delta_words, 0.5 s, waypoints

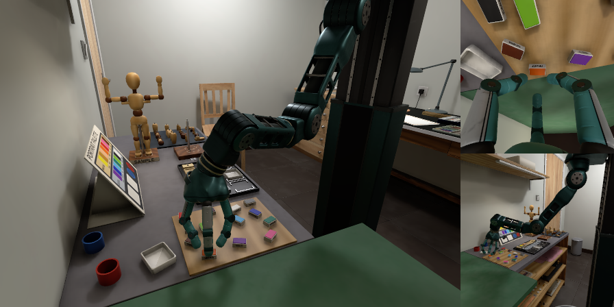R -48 366 412, 3 94 -34, 91 -17 -38, 38, tips 0 -28 153, 24 14 153, -23 14 152. Base. Camera 1215, 0 37 93, 100 1 0

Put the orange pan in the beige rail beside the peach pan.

R down 15 tipaway 0 close 28t500509500i493496500m506497500 B500500500
